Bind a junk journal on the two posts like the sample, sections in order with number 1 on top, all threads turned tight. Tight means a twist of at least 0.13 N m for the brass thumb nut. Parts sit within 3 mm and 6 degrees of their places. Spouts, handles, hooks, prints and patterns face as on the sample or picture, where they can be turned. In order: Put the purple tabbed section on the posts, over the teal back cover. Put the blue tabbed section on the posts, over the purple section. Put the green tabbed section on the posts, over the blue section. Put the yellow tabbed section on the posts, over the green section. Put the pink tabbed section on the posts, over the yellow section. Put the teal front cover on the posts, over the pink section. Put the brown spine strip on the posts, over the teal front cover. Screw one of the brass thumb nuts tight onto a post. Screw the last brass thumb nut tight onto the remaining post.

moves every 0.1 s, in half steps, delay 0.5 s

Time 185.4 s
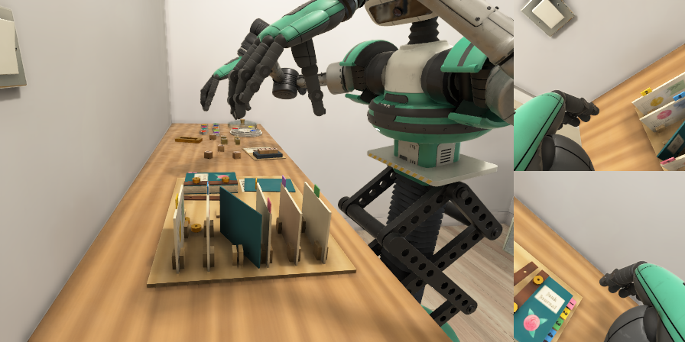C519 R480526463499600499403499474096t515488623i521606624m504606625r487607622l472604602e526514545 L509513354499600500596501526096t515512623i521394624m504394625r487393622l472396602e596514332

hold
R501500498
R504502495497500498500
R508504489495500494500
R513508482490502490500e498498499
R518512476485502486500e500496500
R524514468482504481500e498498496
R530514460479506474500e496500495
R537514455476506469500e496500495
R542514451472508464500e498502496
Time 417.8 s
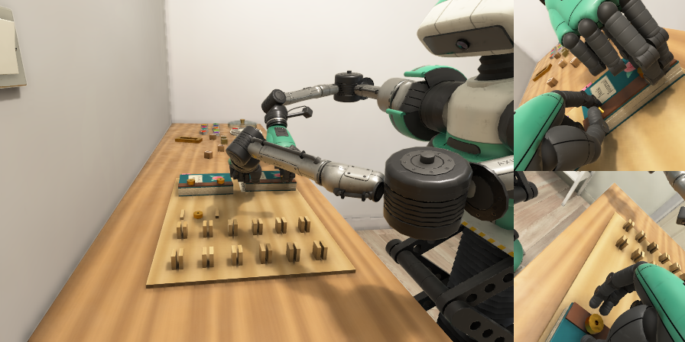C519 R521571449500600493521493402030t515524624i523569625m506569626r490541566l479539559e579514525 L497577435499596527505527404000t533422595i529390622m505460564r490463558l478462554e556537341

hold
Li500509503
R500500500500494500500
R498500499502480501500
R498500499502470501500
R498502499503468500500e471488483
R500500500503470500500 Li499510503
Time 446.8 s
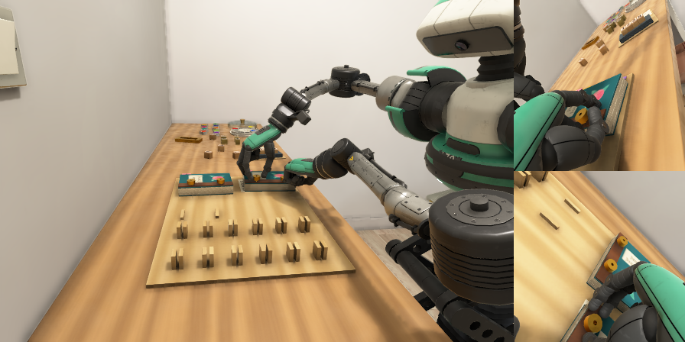C519 R502569445498600502407499464024t514527624i524566625m506566625r490541561l478540554e574510522 L529579439479593529554536424000t533422595i529390621m505460564r490463558l478462554e563544322

R500500500500402500500l501500501
R500500500500396500500
R500500500500394500500
R500500500501394498500e429500431
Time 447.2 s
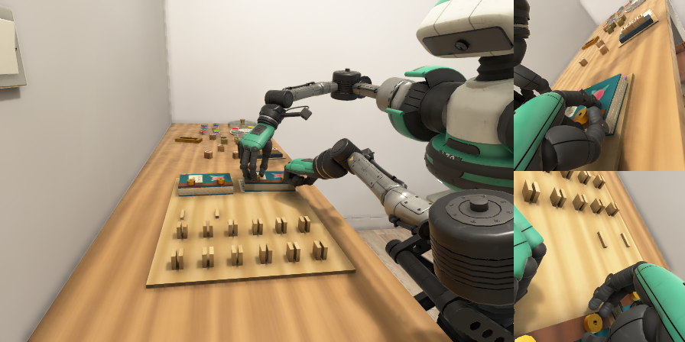C519 R502569446498600501445500416025t515527625i524567625m506567626r490540564l478540558e576513524 L529579439479593530554536424000t533422595i529390621m505460564r490463558l478462554e563544322

R500502500501394498500
R498500499501394498500e439494418 Li500508502
R500502500503394500500e445490418
R500500500503392502500
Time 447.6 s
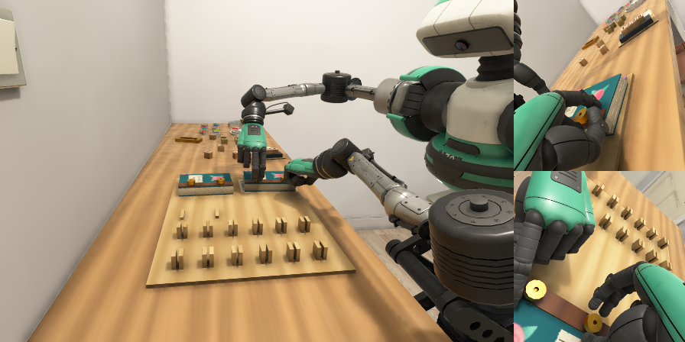C519 R502570446498600501506501400025t515527625i524567625m506567626r490540566l479539559e566515517 L529579439479593529554536424000t533422595i529390621m505460564r490463558l478462554e563544322

R500500503503392502500e466490432
R500498503503414500500
R499498502503456500500
Li499508503
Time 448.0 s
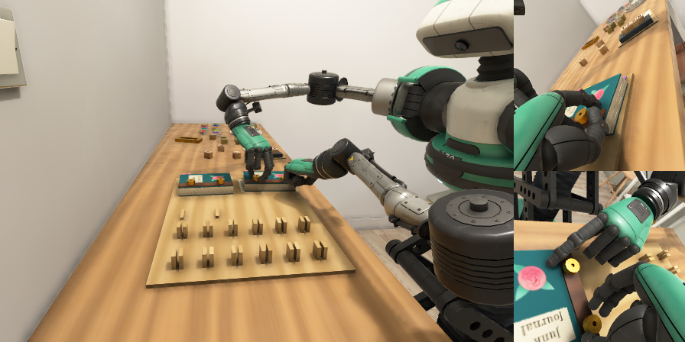C519 R502570445498600499581501442025t515527625i524567625m506567626r490540566l479540559e552515502 L529579439479593529554536424000t533422595i529390621m505460564r490463558l478462554e563544322

R499500502 Li499509503
Li499509503
R500500500502500501500t500506500i500495500m500494500
R499500502
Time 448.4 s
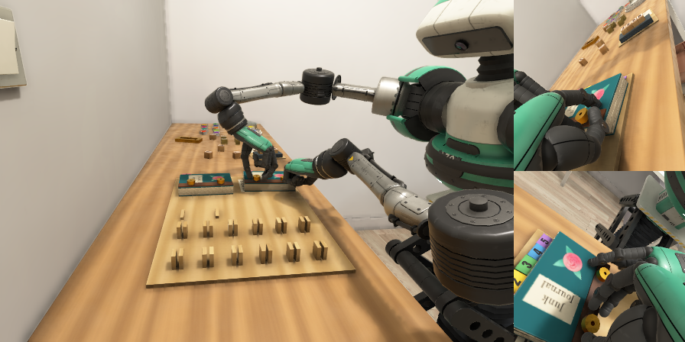C519 R502569445498600498600502502025t515527625i524567625m506567626r490540566l479540559e545513488 L529579439479593529554536424000t533422595i529390621m505460564r490463558l478462554e563544322

Rt500501500i500495500
Rt500505498i500500499m500500498
R500500500500520500500t500504499i500499500m500499500
R500500500500562500500t500503499e511500528
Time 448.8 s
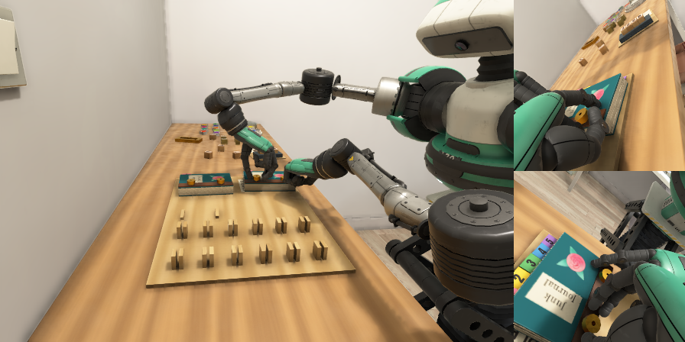C519 R502570446498600499600502508024t515527625i524566625m506567626r490540566l479540559e545513487 L529579439479593529554536424000t533422595i529390621m505460564r490463558l478462554e563544322

R499500502500594500500t501509498i500497499m500496499r500500499l500500499
R500500503498604499500t502515496i499494498m500494497r500500497l500500497
R500500503497606500500t503516495i499493498m500493497e545506580
R500498503497608500500r500500497l500500497
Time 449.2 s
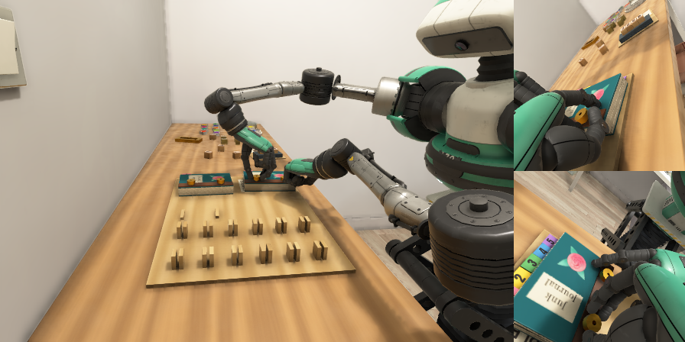C519 R502570446498600500600502506016t515530625i524562625m506562625r490540566l479540559e545513487 L529579439479593530554536424000t533422595i529390621m505460564r490463558l478462554e563544322

R502498501497608500500t504514496m500495498r500500497e562498580 Li499508503
R502498501497606500500t503512497r500500497l501501498
R502500501499606502500t503511497r500500497l501501498e572496567
R500500500499608502500t503509497i499495498m500496498r500500497l500501498
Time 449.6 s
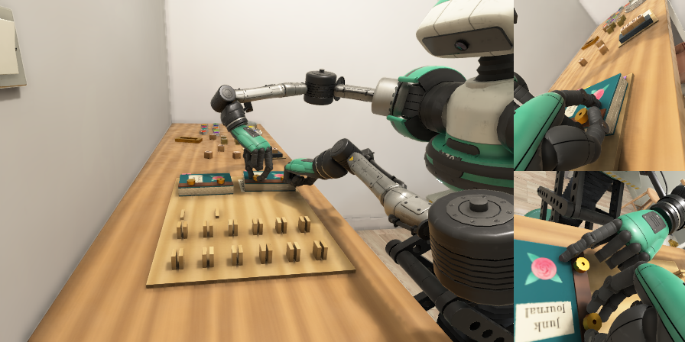C519 R502570446498600501582502443013t513532624i524561625m506560625r490540564l479540557e549514497 L529579439479593530554536424000t533422595i529390621m505460564r490463558l478462554e563544322

R500498500497604500500t503508498i499496499m500497499l500500498
R500498500497594500500t502507498m500498499r500501498l500500498e549492532
R500498500497588500500t502509498i498494499m500497499l500501498
R500498500499584502500i498493498
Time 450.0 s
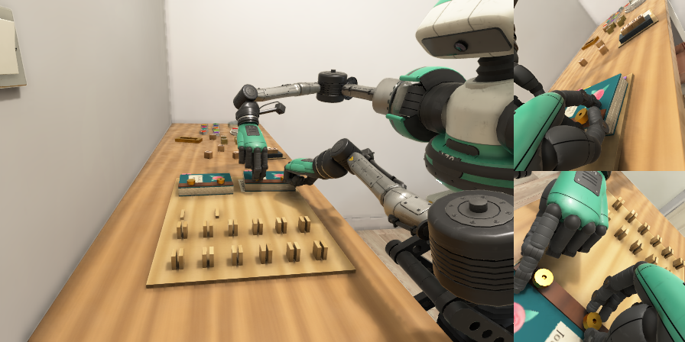C519 R502570446498600501517501401013t514533624i524561625m506560625r490540560l479540554e562514513 L529579439479593530554536424000t533422595i529390621m505460564r490463558l478462554e563545322

R500500500499582502500i499494498r499501499 Li499508503
R498498499499584502500t501507498i499495498m500498499
R498498499499590502500t501505499i499496499r499501500l500500501
R498500499499596502500m500499500
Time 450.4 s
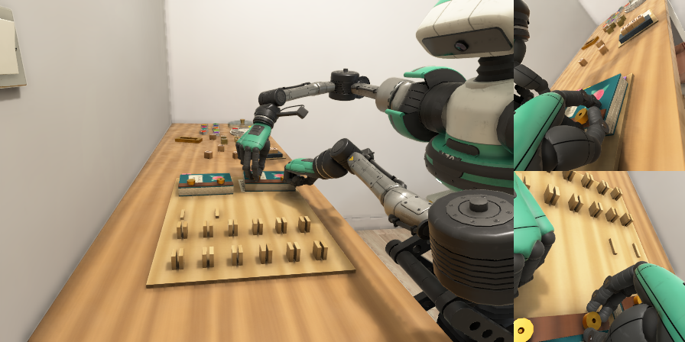C519 R502570446499600501446500416014t515532624i524562626m506560625r490541558l479541552e575513523 L529579439479593530554536424000t533422595i529390622m505460564r490463558l478462554e563544322

R498500499500602500500r500500501l500499502e440472454
R498500499500604500500 Li499508502
R498500499500606500500t502505499i500497499r500500501e426474426 Li499507502
R498500499500608500500t502505499i500498499m500500499r500500502l501500501 Li499508502
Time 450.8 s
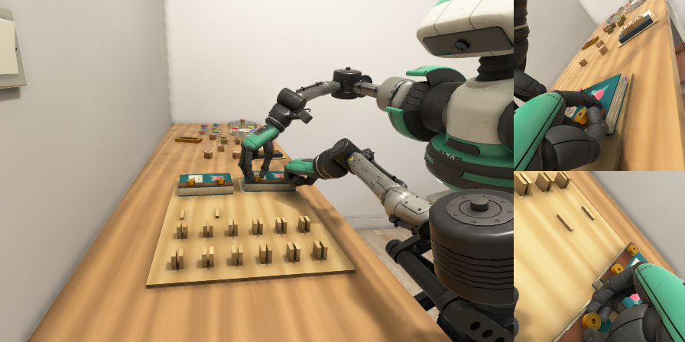C519 R502570446499600501410499456014t515532624i524562625m506560625r490542557l478542551e577512524 L529579439479593530554536424000t533422595i529390622m505460564r490463558l478462554e563544322

R497500500501606498500t502504499r500499503l501499502e434488415 Li500508503
R499500502500596497500t502504499i500499500m500501500l501499502
R500498500501558498500t503506499i500499500m500500501r500499502
R500500500501520498500t503511497i499497499m500497499r500501500
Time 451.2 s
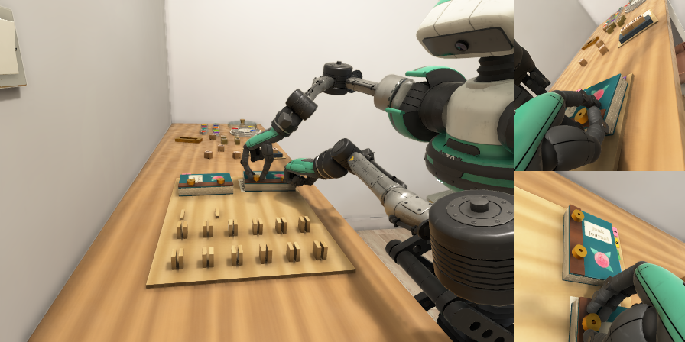C519 R502570446498600500404498528015t514531625i523561625m506560625r490542558l478541553e565507515 L529579439479593530554536424000t533422595i528390622m505460564r490463558l478462554e563545322

Rr500501498l500501498
Rt502509498
Rt501505499i500498500m500499500
Rt500501500i500499500r500500501l500499501 Li499508502
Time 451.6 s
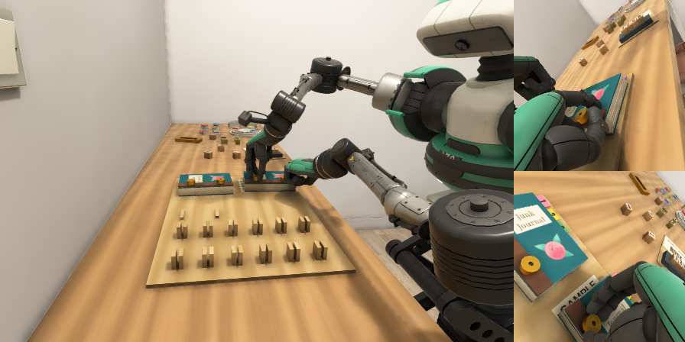C519 R501569446497600499450499587016t514530625i524561625m506561625r490541561l479540555e552505499 L529579439479593529554536424000t533422595i529390621m505460564r490463558l478462554e563544322

R497500500500490500500t500499500i500501500m500501500l500500501
R498500499500452500500t500499500m500502500l500500501
R500500500501414498500t500499500i500503500m500503500e540496556
R502500501501398498500t500498500i500503500m500503500
R502500501500394500500t500496500i500504500m500503500
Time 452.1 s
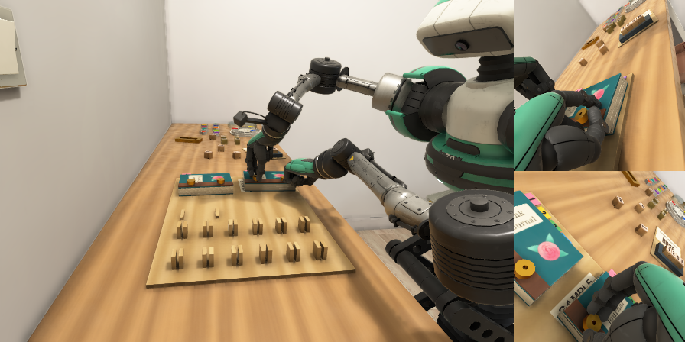C519 R502569446498600500458499591015t515531625i523561625m506560625r490542559l478541553e551505497 L529579439479593530554536424000t533422595i529390622m505460564r490463558l478462554e563544322

R500502500500394500500e571520574
R500502500500396500500t500499499m500502500r500499503l500500502
R503500500500398500500t500501499i500501500r500498503 Li500508503
R502500501500402500500m500501500r500498503
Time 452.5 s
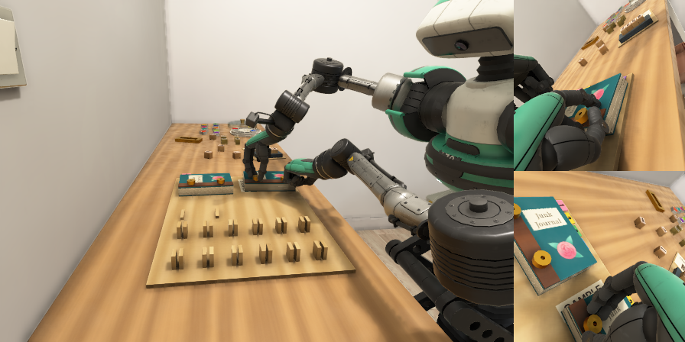C519 R501569446498600500430498572019t515528625i523562625m506563625r490542560l478540554e555505504 L529579439479593530554536424000t533422595i529390621m505460564r490463558l478462554e563544322

R499500502498408499500t500501500r500500502l500500502
R499500502498412499500r500500502e518504513 Li499509503
R500500500497414500500
R500500500497416500500r500500501l501500501
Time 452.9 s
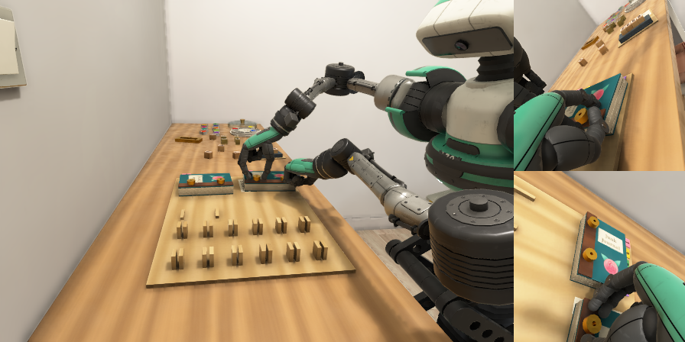C519 R501570446498600501401498511025t515525625i523566625m506565625r490542560l478540555e570509519 L529579439479593529554536424000t533422595i529390621m505460564r490463558l478462554e563544322

R499500502500416500500l501499502
R499500502501408498500
R498500499501398498500
R498500499500394500500
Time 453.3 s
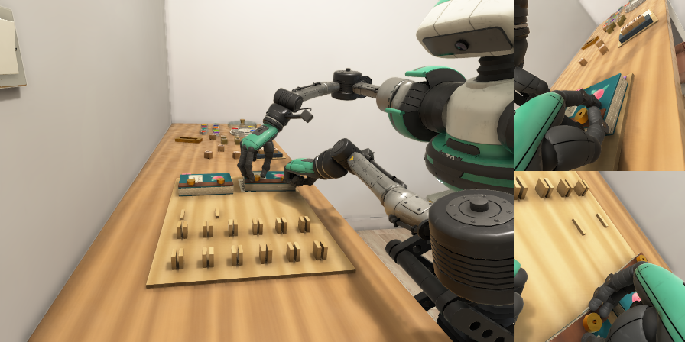C519 R502570446498600502423500437025t515526624i523566625m506567625r490540565l478540558e577512524 L529579439479593529554536424000t533422595i529390621m505460564r490463558l478462554e563545322

R500500500500394500500
R500500500500394500500
R500502500501394498500e435498420
R500502500503394500500
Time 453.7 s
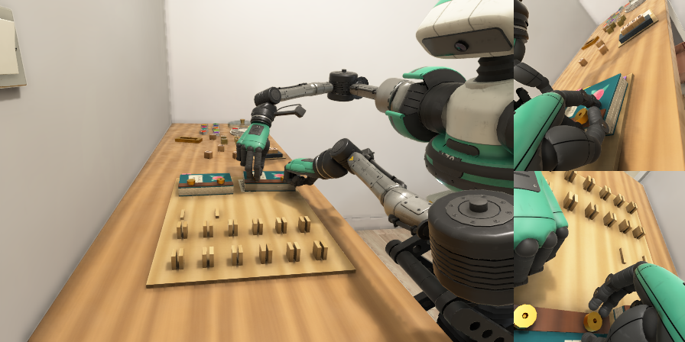C519 R502570446498600501477501403025t515527624i523566625m506567625r490540566l479539560e571514521 L529579439479593529554536424000t533422595i529390621m505460564r490463558l478462554e563545322

R500500500503394500500e451490420
R500502500503394500500
R499500502504398501500e473488439
R499500502504434501500
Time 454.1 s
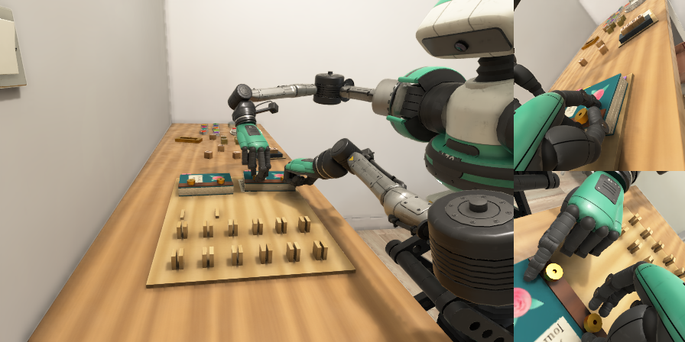C519 R502570446497600500553501415025t515527624i523566625m506567625r490540566l479539560e557516508 L529579439479593529554536424000t533422595i529390621m505460564r490463558l478462554e563545322

R499498502504474501500
R499500504
hold
hold
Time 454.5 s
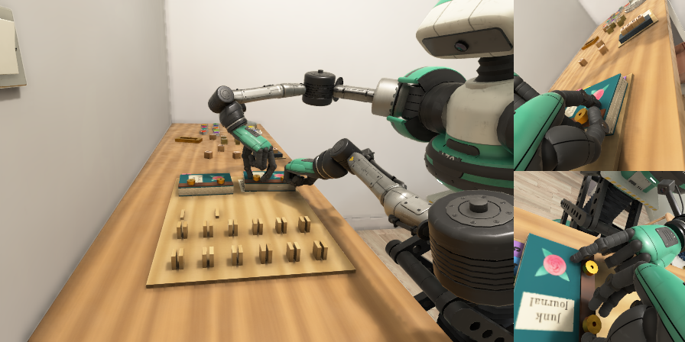C519 R502570446498600499598501478025t515527624i523566625m506567625r490540566l479539560e547515492 L529579439479593530554536424000t533422595i529390621m505460564r490463558l478462554e563545322

hold
Rt500505500i500496500m500495500
R500500500
Rt500505500i500496500m500495500
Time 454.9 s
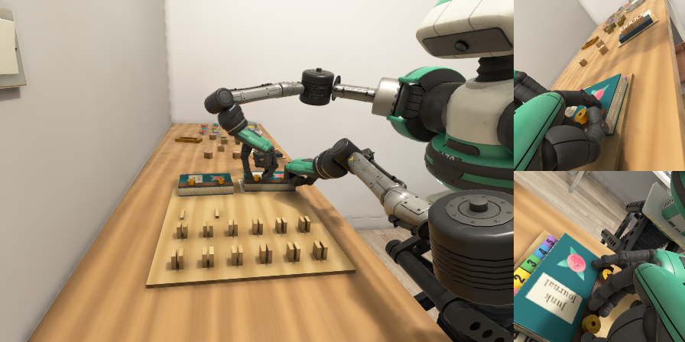C519 R502570446499600500600501508025t515527624i523566625m506567625r490540566l479539560e545513487 L529579439479593529554536424000t533422595i529390621m505460564r490463558l478462554e563545322

R500500500499506502500t500503499i500500499m500500499 Li500508502
R500502500497544500500t501508497i500499499m500499498r500501498l500500498
R500502500498584499500t501514496i499496499m499496498r500500497e520502543
R499500502498602499500t501516495i499494499m499495498r500500497l501500497 Li499508503
R502498501500606500500m500494498r500500497 Li499509503
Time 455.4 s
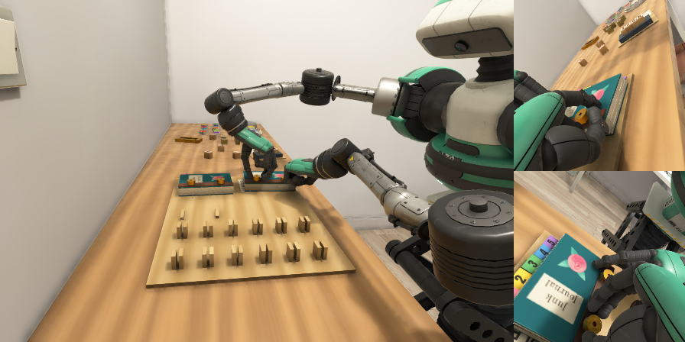C519 R502570446498600500600502508019t515529625i523563625m506563625r490540566l479539560e545513487 L529579439479593530554536424000t533422595i529390621m505460564r490463558l478462554e563545322

R502500501498608499500t502515496i499493498r500500497l501501498e551502582
R500500500497608500500r500500497l501500498 Li499508503
R500498500497606500500r500500497l500500498
R500498503497606500500m499494498l500500498e574494571
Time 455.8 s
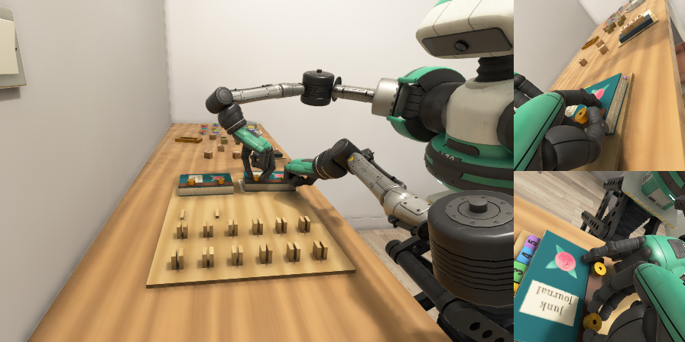C519 R502570446498600500597502477015t515531624i523562624m506561624r490540564l478539558e547514492 L529579439479593530554536424000t533422595i530390621m505460564r490463558l478462554e563544322

R500500503499608502500r500501497l500500498
R500500500499606502500 Li499508503
R498500499497598500500t502513495m500493497l500501498
R498498499497590500500
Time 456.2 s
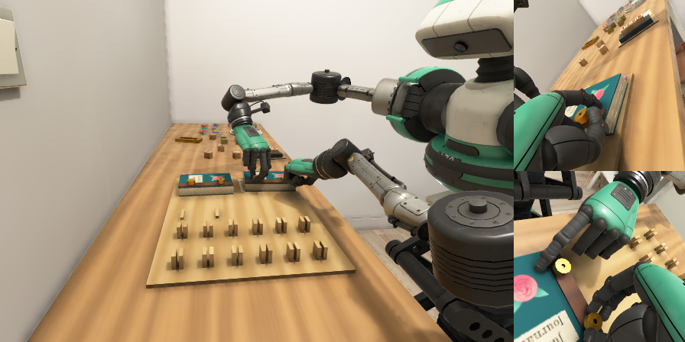C519 R502570446498600501552502414013t515533624i523561625m506561624r490540560l479540555e557514508 L529579439479593530554536424000t533422595i529390621m505460564r490463558l478462554e563545322

R500498500499586502500r499501499 Li499508502
R500500500499584502500e512490507
R498500499499586502500
R497498500500590500500t501514496m500494498r500502499l500501499
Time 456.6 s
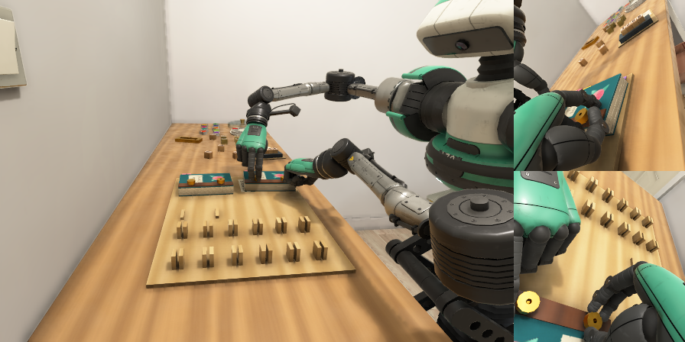C519 R502570446498600502475501403013t515533624i523562625m506561624r490541557l479540553e571513521 L529579439479593529554536424000t533422595i529390621m505460564r490463558l478462554e563544322

R497498500500594500500
R497500500500600500500
R497500500500606500500
R497498500500608500500e426472431
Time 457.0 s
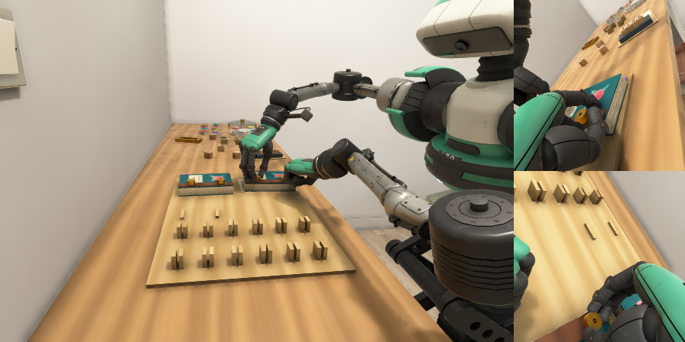C519 R502570446498600501427499432013t515533624i523562625m506560624r490541556l478541551e577513524 L529579439479593530554536424000t533422595i529390621m505460564r490463558l478462554e563544322

R497500500500606500500
R497500500501606498500
R499500502501604498500e442494421 Li500509503
R500500500501572498500
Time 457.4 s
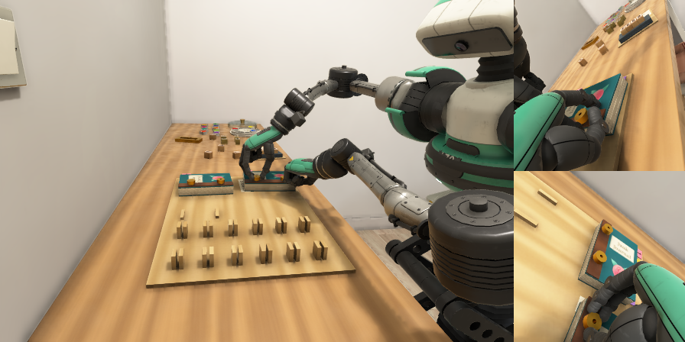C519 R502570446499600500400499503013t515532624i523561625m506560624r490543555l478542551e570510519 L529579439479593529554536424000t533422595i528390621m505460564r490463558l478462554e563545322

R500498500501530498500
hold
R500500503501502498500
hold
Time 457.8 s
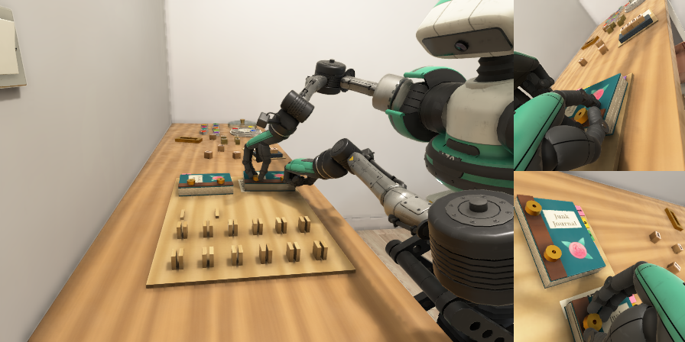C519 R502570446498600499432499573013t515532624i523561625m506560624r490543555l478542551e556506504 L529579439479593529554536424000t533422595i528390621m505460564r490463558l478462554e563545322

Rt501513496i500495498m500495498
Rt500505498i500498499m500498499
R497500500t500499500i500501500m500501500
Rt500499500 Li499509504
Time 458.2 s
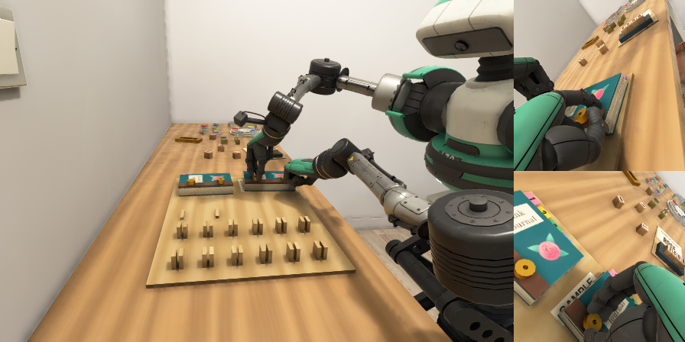C519 R502570446497600500458499591013t515532624i523561625m506560624r490543555l478542551e551506498 L529579439479593529554536424000t533422595i529390621m505460564r490463558l478462554e563544322

Rt500499500i500502500m500502500
R500500500t500499500i500503500m500502500
Rt500498500m500503500 Li499510503
Li499511503
